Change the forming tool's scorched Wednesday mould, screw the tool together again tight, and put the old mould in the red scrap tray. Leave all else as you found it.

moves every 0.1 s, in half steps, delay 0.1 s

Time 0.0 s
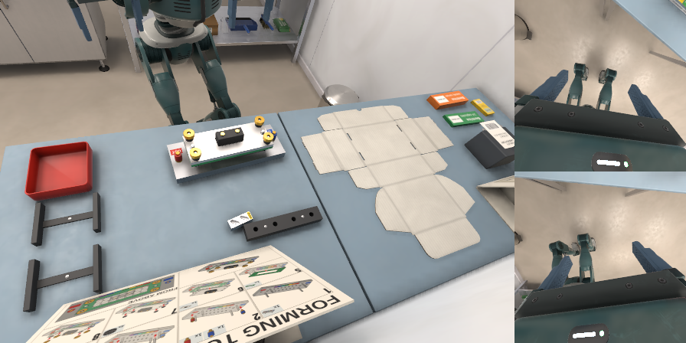C556 R422593403500600500420500441110e357553435 L504590439500600499419499441110e539549504

hold
B503499499
B511497497
B523493493
B534489490
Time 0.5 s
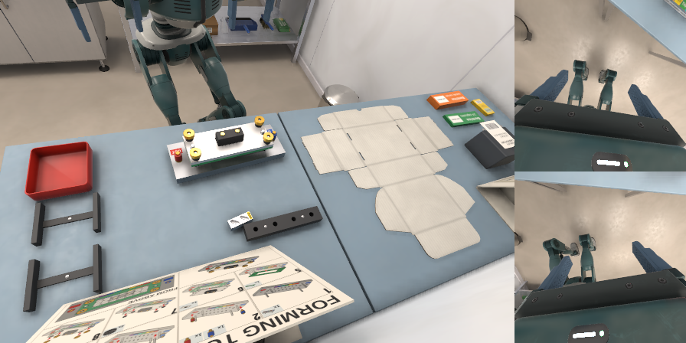C556 R422592401500600500419500441110e357553433 L505590436500600499419499441110e539549502

B543486487
B551484485
B557482483
B561480481
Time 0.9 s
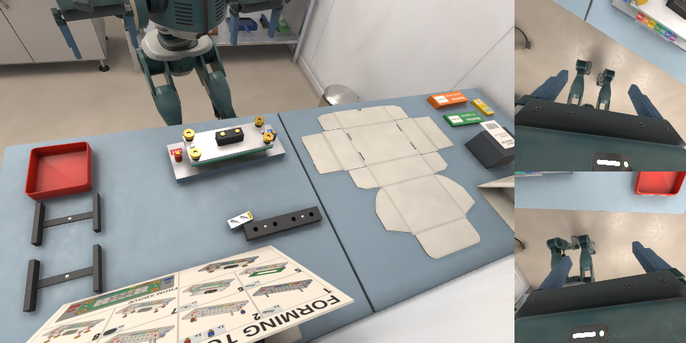C556 R424592382500600500417500444110e359553419 L507590414500600499417499445110e544549481

B562480481
B563480481
B560481482
B556482483
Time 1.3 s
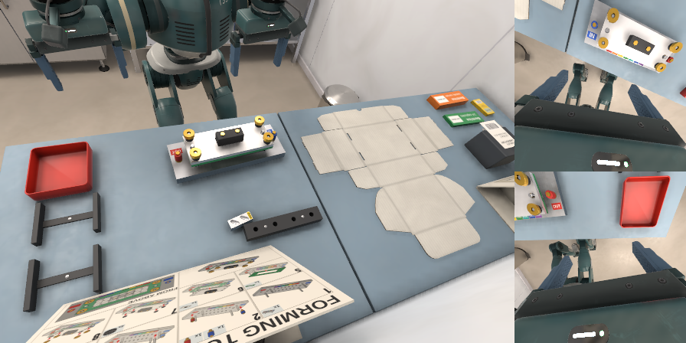C556 R424593356500600500414500449110e362553397 L510590383499600500414499450110e550549448

B549484485
B540487488
B531490490
B520494494
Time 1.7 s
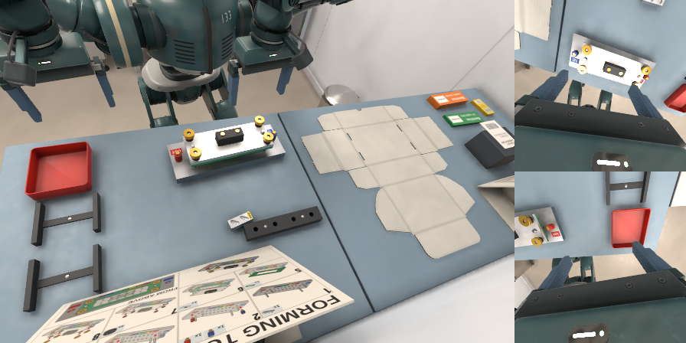C556 R424593336500600500412500453110e363553379 L510590360499600500412499453110e554549422

B509497497
hold
hold
hold
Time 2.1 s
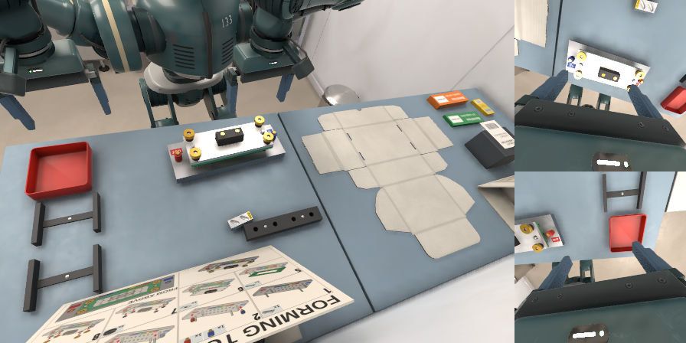C556 R423593333500600500411500454110e364553374 L510590356500600500411499454110e554549415

hold
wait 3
R498500500500502500500
R496500500500506500500
R494500499500510498500
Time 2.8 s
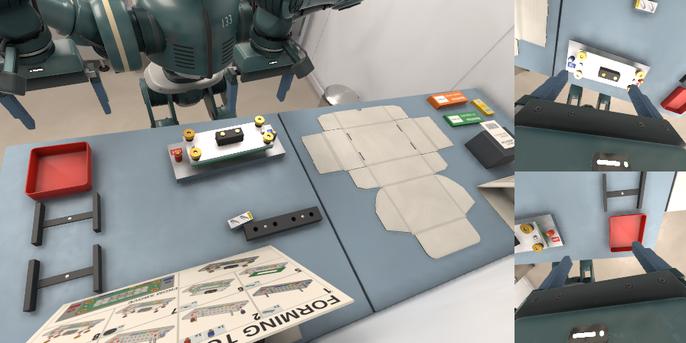C556 R423593333500600500411500454110e363553375 L510590356499600499411499454110e554549415

R492500499500514496500
R488500499502520496500
R486500500502524496500
R484500500502528496500
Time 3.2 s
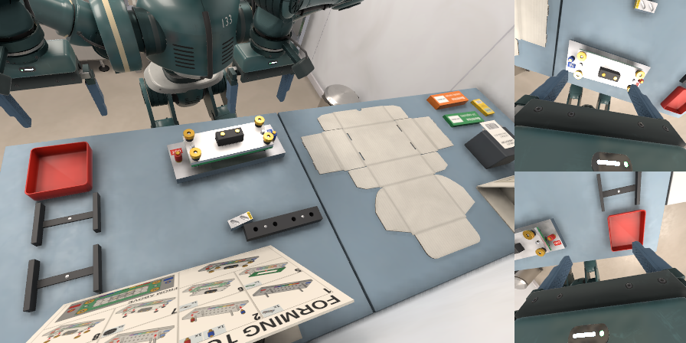C556 R421593333502600500407502464110e362555376 L510590356500600499411499454110e554549415

R482502500502532496500
R480502500503536494500
R478504501503540494500
R478504501505544491500e480516516
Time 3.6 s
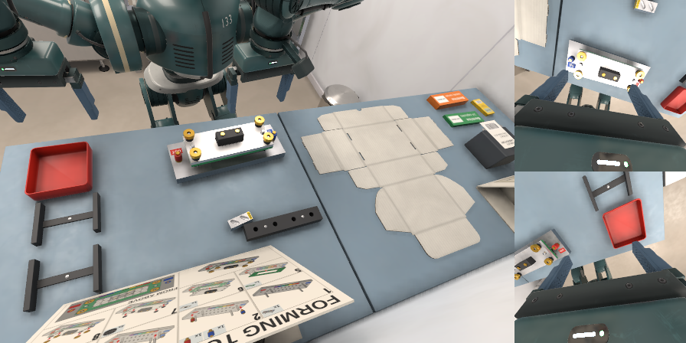C556 R418593333506600501401506487110e358558378 L510590356499600499411499454110e554549415

R478506501505546491500
R478508501507550491500
R480510500509552491500
R480512502511554489500
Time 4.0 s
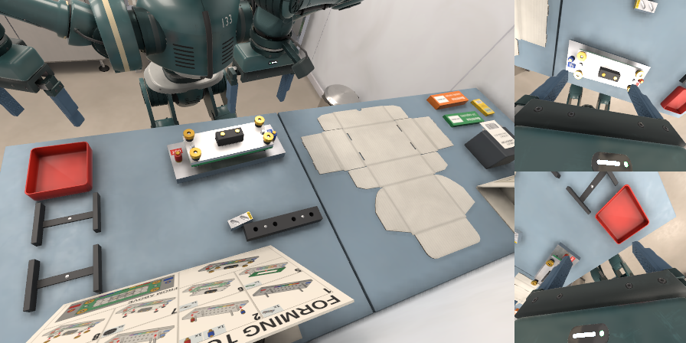C556 R413595333513599502403512522110e353562381 L510590356499600499411499454110e554549415

R482512502513556488500
R486514502517558490500e481536506
R490516501519558490500e484538502
R492518503521560490500e484540502
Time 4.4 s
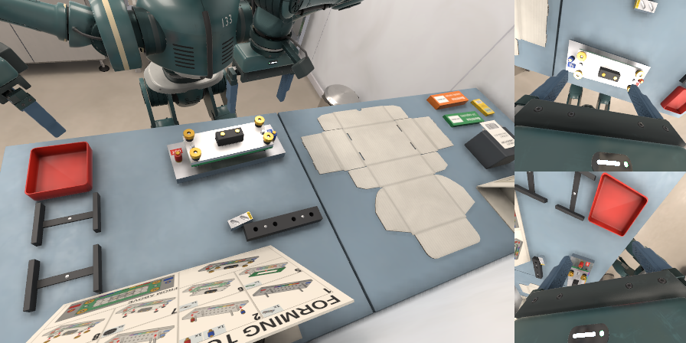C556 R410597334522597504422515561110e349570382 L510590356499600499411499454110e554549415

R494518503523560489500e486540500
R500520502525560491500e487544495
R506522501527560491500e491546491
R510520501529558493500e494546487
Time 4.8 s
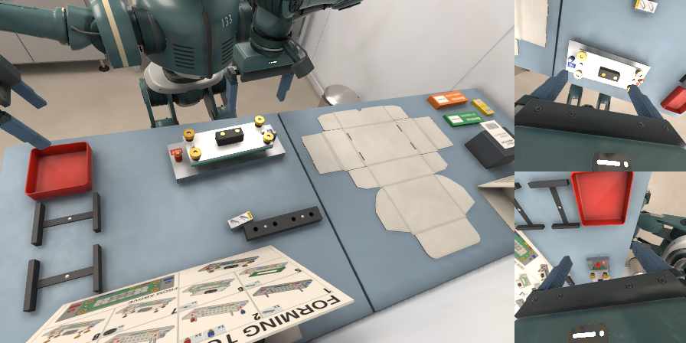C556 R409601334532594508457507590110e346579382 L510590356499600499411499454110e554549415

R514520500532558494500e498542484
R520520500534556496500e502540480
R524518501534556498500e505538475
R528514501534554500500e507536473
